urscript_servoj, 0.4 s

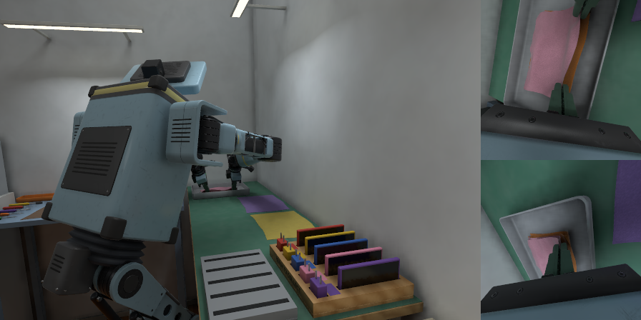R joints 104 17 -93 79 -111 57 -66, 614 -3 836, 33 31 -89, -65 -61 -45, 2. L joints 105 29 -101 113 43 -82 40, 519 104 838, 52 6 -85, -66 -61 -44, 2. Torso joints 412. Base. Camera -575 -752 1176, 85 50 -13, 50 -86 -3
servoj([1.8107, 0.3038, -1.6183, 1.3821, -1.9395, 0.9865, -1.1554]) # right
rq_move(250) # right
servoj([1.8384, 0.5135, -1.7598, 1.9708, 0.7472, -1.4281, 0.6950]) # left
rq_move(250) # left
set_torso([0.412])
set_base([0.000, 0.000, 0.0000])

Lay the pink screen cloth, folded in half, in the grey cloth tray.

servoj([1.8072, 0.3110, -1.6218, 1.3928, -1.9440, 0.9873, -1.1508]) # right
rq_move(254) # right
servoj([1.8296, 0.5105, -1.7611, 1.9720, 0.7410, -1.4262, 0.7028]) # left
rq_move(253) # left
set_base([0.000, 0.000, -0.0001])
